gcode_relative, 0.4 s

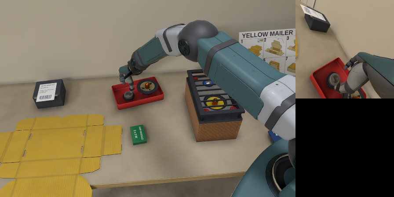R 772 -190 83, 0 0 -100, 96 -28 0, 33, tips 15 14 124, 15 79 125, 7 44 74. Base. Camera 110 386 839, 49 -53 -69, -75 -66 -3

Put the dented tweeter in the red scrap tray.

G91 G1 X-5.0 Y0.9 Z82.2 A0.0 B0.0 C0.0 S47.7
M100 (thumb) -0.2 -10.1 0.0
M100 (index) 0.0 9.4 0.0
